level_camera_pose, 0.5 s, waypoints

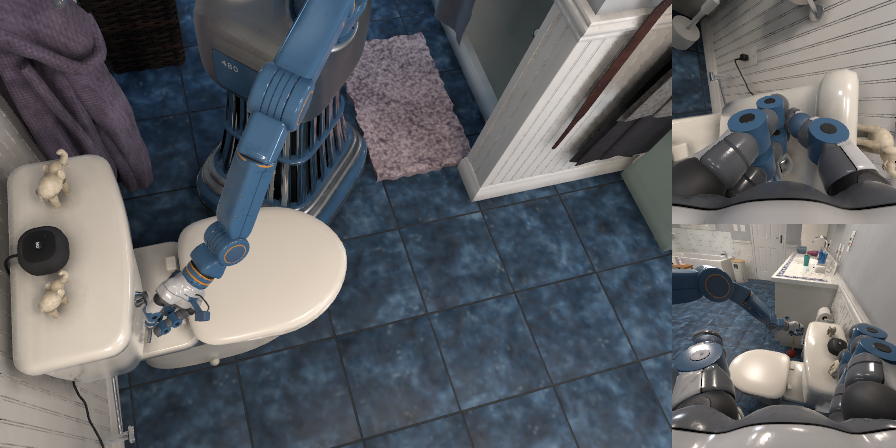R -357 728 790, 41 18 -89, -91 0 -42, 115, tips 0 -72 116, 15 70 117, -15 70 117. L -265 1119 294, -63 48 -61, -51 -85 -14, 0, tips 0 9 116, 16 -5 118, -17 -4 118. Camera 1828, 8 90 42, 100 -9 0
R411682447541518411409500458115t500500500i500500500m500500500 L434780324437548439449415486000t500500500i500500500m500500500

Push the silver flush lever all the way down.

R411682448 L456766335437548439449415486112t500561501i499438500m502435501
